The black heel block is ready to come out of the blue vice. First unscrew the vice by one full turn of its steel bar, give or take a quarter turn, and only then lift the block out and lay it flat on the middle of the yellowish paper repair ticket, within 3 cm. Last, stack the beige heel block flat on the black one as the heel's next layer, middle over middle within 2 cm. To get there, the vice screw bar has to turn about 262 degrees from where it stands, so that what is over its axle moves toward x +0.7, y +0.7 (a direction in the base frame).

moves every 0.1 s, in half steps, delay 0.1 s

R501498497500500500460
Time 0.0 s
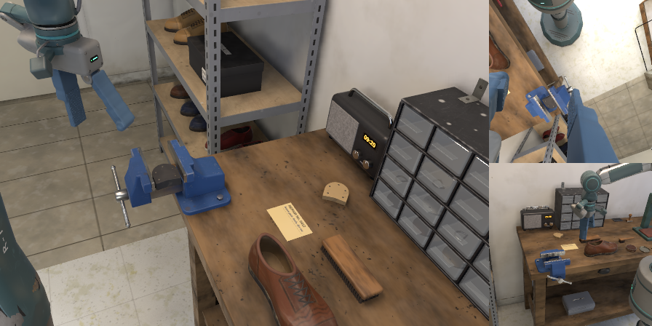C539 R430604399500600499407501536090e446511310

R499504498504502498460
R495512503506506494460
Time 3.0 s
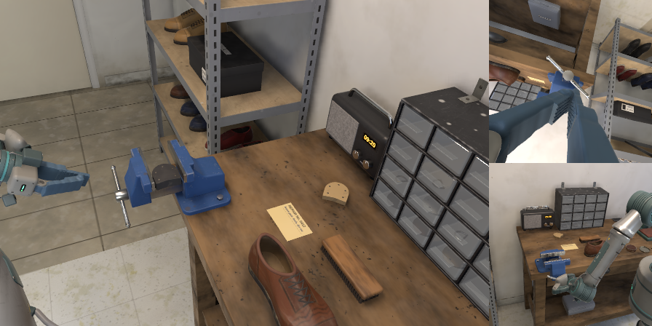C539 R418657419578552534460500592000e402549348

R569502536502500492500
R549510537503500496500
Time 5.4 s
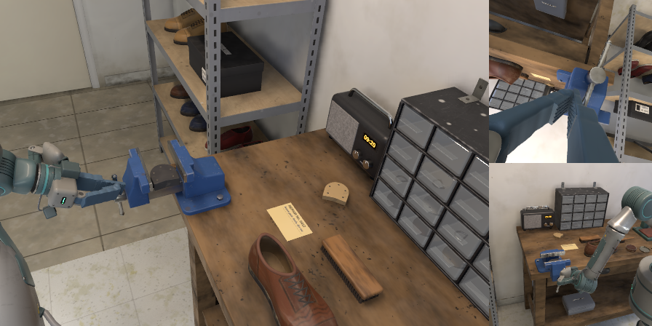C539 R436659417581548535460500592000e409548351

R475492552
R484498534
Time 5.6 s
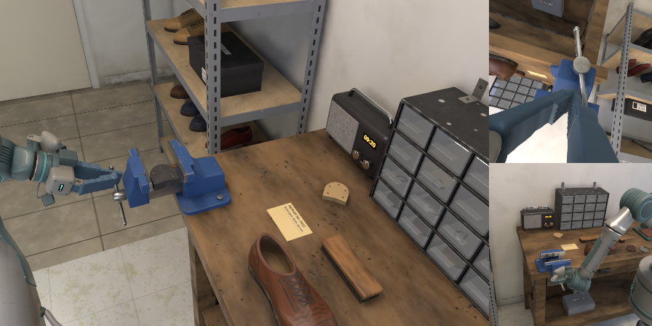C539 R433658424581547534461500592000e409550353

hold
R498498501
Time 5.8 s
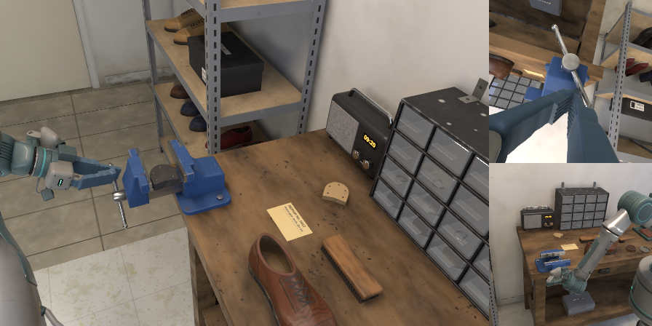C539 R432658427581547535461500592000e409552354

hold
hold
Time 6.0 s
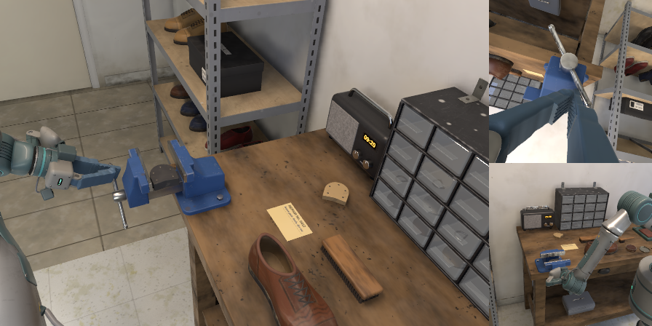C539 R432658427581547535460500592000e408552354

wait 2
R502496495
hold
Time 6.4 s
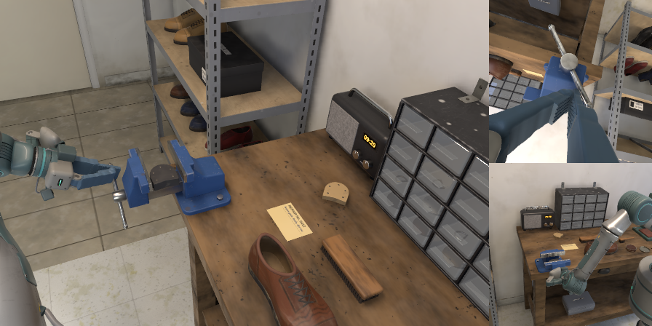C539 R432658427581547535460500592000e408552354

hold
hold
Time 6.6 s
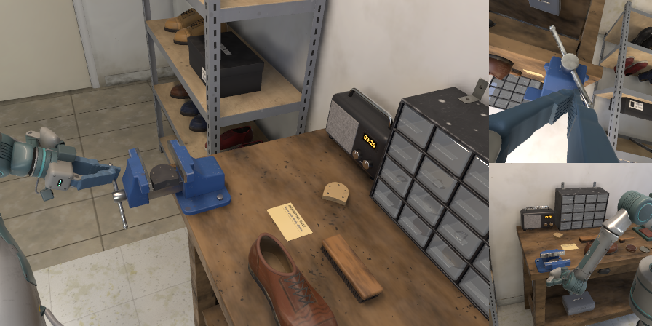C539 R432658426581547535460500592000e408552354

R486488491
R469476485499500503500
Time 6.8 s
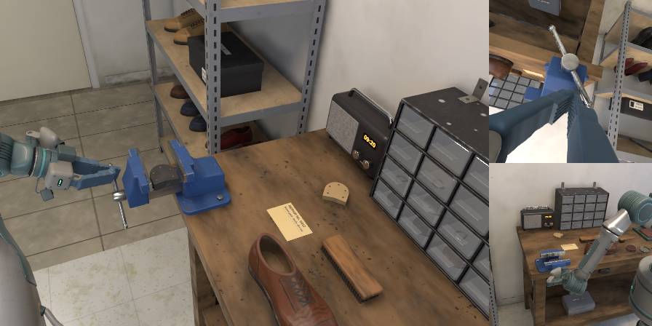C539 R431657426581547535460500592000e408551354

R463448486496500514500
R473426496493500524500
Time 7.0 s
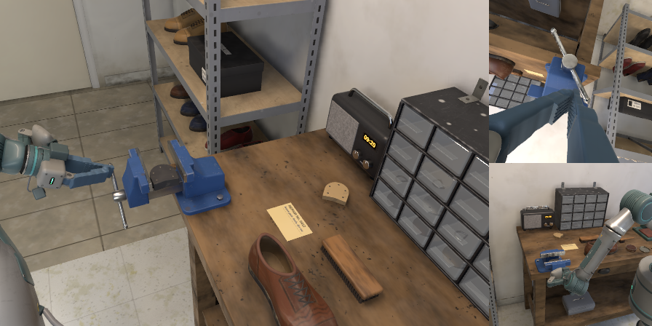C539 R427655425580549535460500592000e407550352

R498422510490498532500
R526434523489498535540
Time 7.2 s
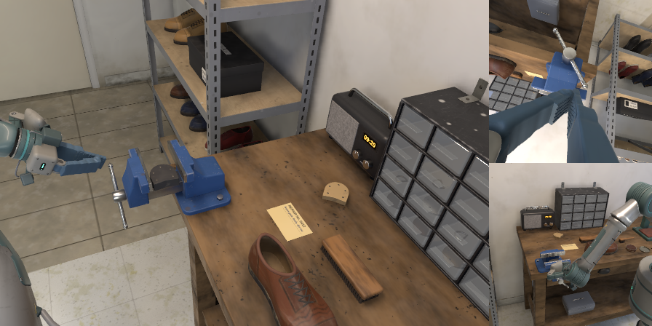C539 R425647425575558534460498592000e410543348

R553456535488500538540
R571476544488500538540
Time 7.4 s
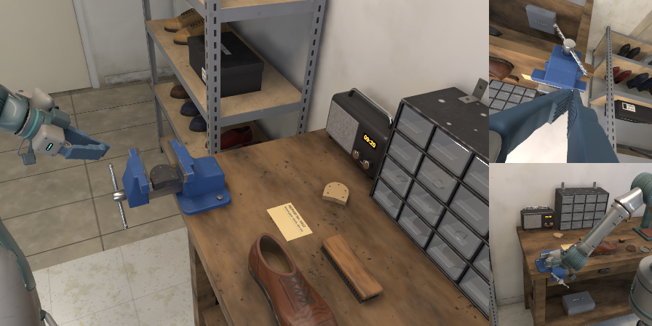C539 R429641428566568531460497591007e417536344

R583492546490498537540
R584500544491498534540
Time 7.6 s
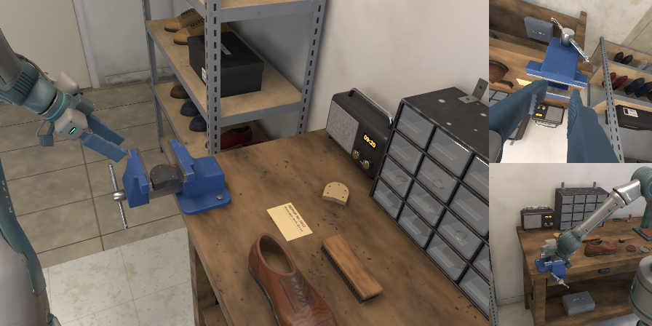C539 R437640433556578528460496592045e425532344

R571500535493498526535
R550500526494498519500
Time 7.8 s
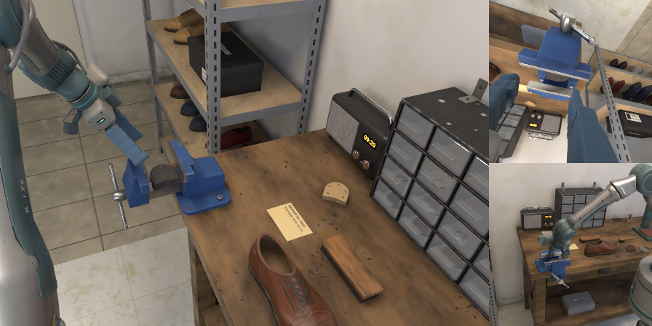C539 R445640438546585526460494592087e433531345

R530500514497498511500
R516498505499500507500
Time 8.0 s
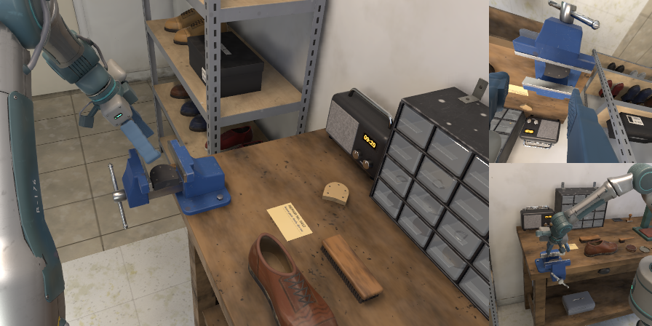C539 R450640441540588524460493591089e439531347

R506498499
R504496498
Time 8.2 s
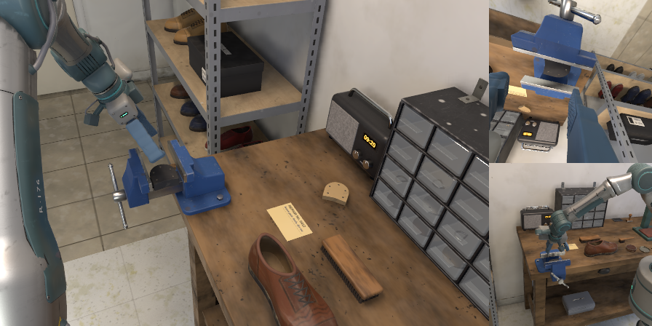C539 R451640441539589524460493591089e439531347

hold
hold
R504516498
